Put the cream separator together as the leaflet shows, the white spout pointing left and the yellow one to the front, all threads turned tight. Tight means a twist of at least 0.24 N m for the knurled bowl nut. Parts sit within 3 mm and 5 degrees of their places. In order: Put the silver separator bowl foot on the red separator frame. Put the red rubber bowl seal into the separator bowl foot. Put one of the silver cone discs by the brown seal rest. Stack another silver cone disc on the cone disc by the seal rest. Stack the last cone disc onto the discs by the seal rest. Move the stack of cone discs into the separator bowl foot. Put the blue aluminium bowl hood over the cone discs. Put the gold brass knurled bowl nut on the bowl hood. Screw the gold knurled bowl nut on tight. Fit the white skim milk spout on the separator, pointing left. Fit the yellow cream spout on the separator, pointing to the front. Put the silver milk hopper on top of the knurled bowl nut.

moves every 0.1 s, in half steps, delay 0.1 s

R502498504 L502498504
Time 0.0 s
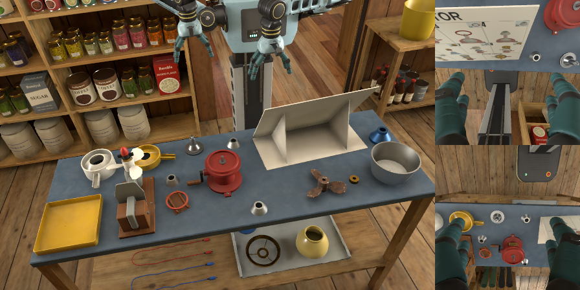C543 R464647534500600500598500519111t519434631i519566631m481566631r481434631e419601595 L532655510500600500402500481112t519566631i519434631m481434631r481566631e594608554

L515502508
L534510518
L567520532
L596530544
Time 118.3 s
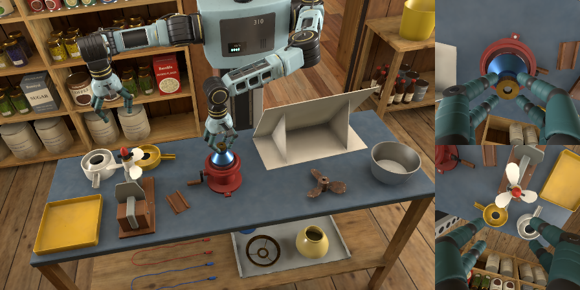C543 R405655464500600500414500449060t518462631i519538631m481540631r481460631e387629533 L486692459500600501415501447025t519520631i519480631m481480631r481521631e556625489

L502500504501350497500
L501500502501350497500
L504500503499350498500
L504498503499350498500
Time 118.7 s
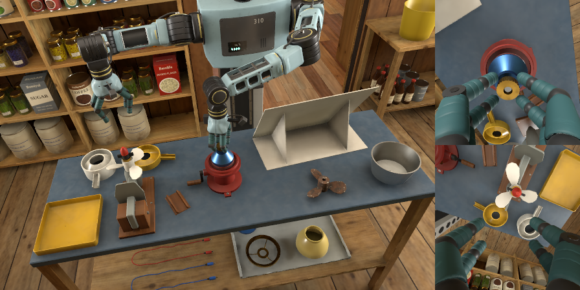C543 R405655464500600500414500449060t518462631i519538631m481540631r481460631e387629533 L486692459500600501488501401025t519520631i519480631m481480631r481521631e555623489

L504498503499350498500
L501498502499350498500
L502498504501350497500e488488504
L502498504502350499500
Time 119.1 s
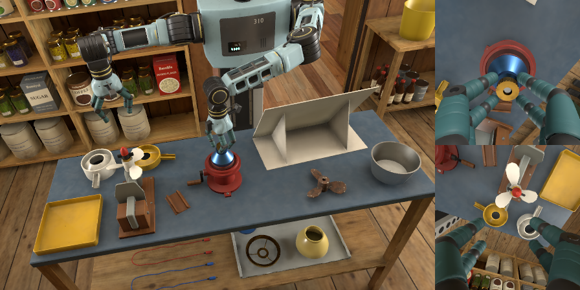C543 R405655464500600500414500449060t518462631i519538631m481540631r481460631e387629533 L486692459500600501577500436025t519520631i519480631m481480631r481521631e555621489

L502498504500358500500
L502498504500398500500
hold
hold
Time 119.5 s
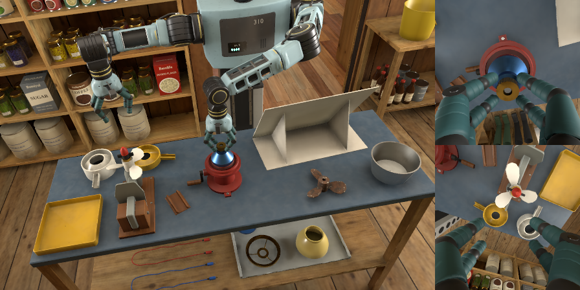C543 R405655464500600500414500449060t518462631i519538631m481540631r481460631e387629533 L486692459500600501600500505025t519520631i519480631m481480631r481521631e555619490

L503500501500496500500
hold
hold
L502498504
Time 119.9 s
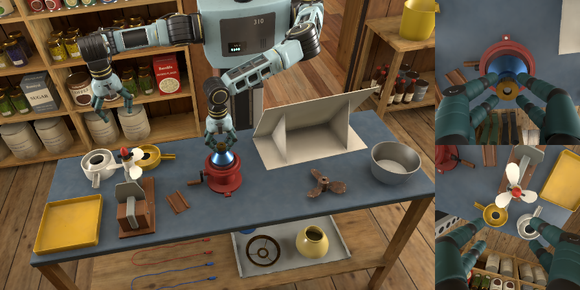C543 R405655464500600500414500449060t518462631i519538631m481540631r481460631e387629533 L486692459500600502600500509025t519520631i519480631m481480631r481521631e554619490

Lt500495500i500505500m500505500r500496500
L502500504
Lt500495500i500505500m500505500r500496500
Lt500495500i500505500m500505500r500496500
L501500502500502500500t500495500i500505500m500505500r500496500
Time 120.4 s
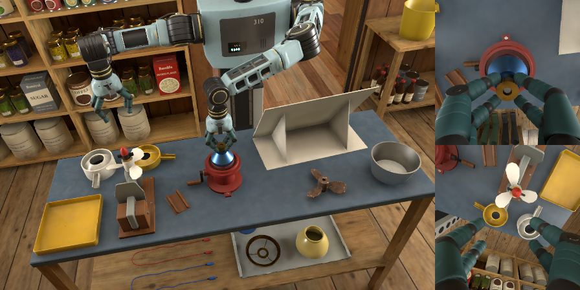C543 R405655464500600500414500449060t518462631i519538631m481540631r481460631e387629533 L486693459500600502600500509016t519516631i519484631m481484631r481517631e554619490

Lt500495500i500505500m500505500r500496500
L502498504500528500500t500494500i500505500m500505500r500496500
L502498504498570501500t500500499i500505500m500500499r500501500
L502498504499610503500i500506500m500499500r500501500
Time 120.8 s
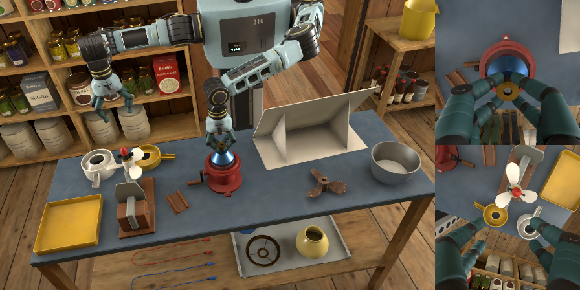C543 R405655464500600500414500449060t518462631i519538631m481540631r481460631e387629533 L486693459500600502600500505007t519511632i519488631m481488632r481514631e554620490

L502498504499630503500t500497499i500502499m500503499r500498499
L504498503501638502500t500492498i500508496m500509497r500491497
L503500501499640503500t500488496i500513493m500515494r500485494
L503500501499640503500t499488495i500517492m500518492r500482493
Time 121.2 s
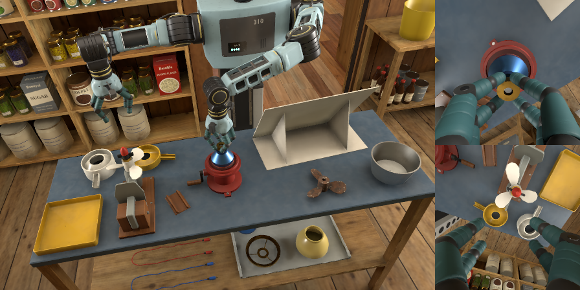C543 R405655464500600500414500449060t518462631i519538631m481540631r481460631e387629533 L486693459500600502573501432003t519509631i519490631m481489631r481513631e555622489

L501498502499640503500i500516492
L501498502498640501500m500516493r500485494
L501498502498640501500
L502498504499640503500
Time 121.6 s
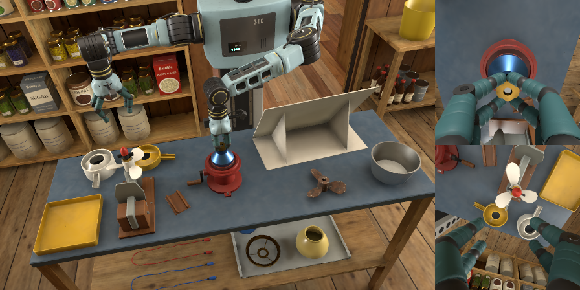C543 R405655464500600500414500449060t518462631i519538631m481540631r481460631e387629533 L486693459500600502510502401000t520507630i519491631m481491631r481511630e555623489

L502498504499640503500
L502498504499640503500
L501498502499640503500
L501498502499640503500
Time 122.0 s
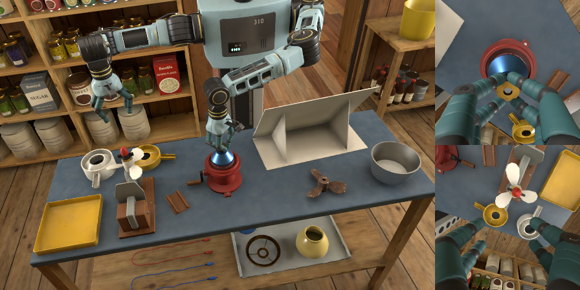C543 R405655464500600500414500449060t518462631i519538631m481540631r481460631e387629533 L486693459500600501426501433000t520507630i519491631m481491631r481511631e556624489

L502498504499640503500
L500498504499640503500
L500498504501640502500
L500498504501640502500
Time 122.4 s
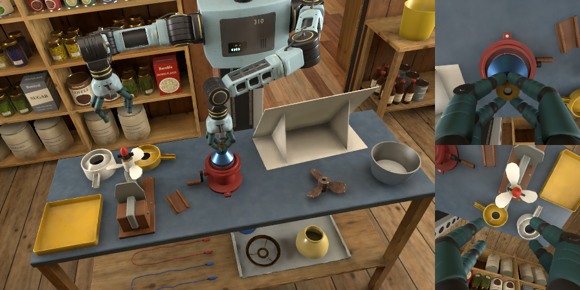C543 R405655464500600500414500449060t518462631i519538631m481540631r481460631e387629533 L486693459500600501400500509000t520507630i519491631m481491631r481511631e556625489

L500498504499640503500
L500498504499640503500
L502498504499640503500
L502498504501640502500
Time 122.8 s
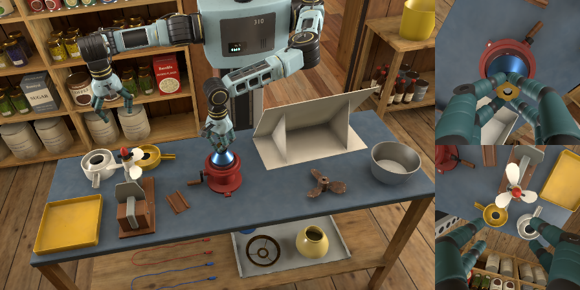C543 R405655464500600500414500449060t518462631i519538631m481540631r481460631e387629533 L486693459500600501431499572000t520507630i519491631m481491631r481511631e556626489

L502498504501640502500
L502498504501640502500
L502498504499640503500
L502498504499640503500
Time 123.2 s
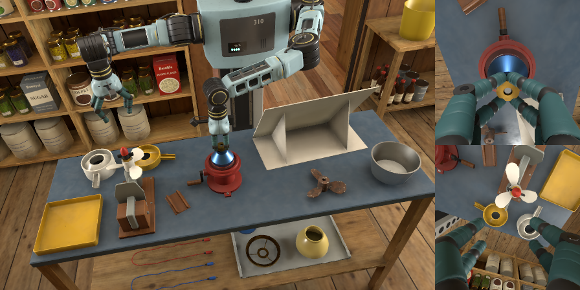C543 R405655464500600500414500449060t518462631i519538631m481540631r481460631e387629533 L486693459500600501517499599000t520507630i519491631m481491631r481511631e556627489

L502498504501640502500
L502498504501616502500
L502498504501572502500
hold
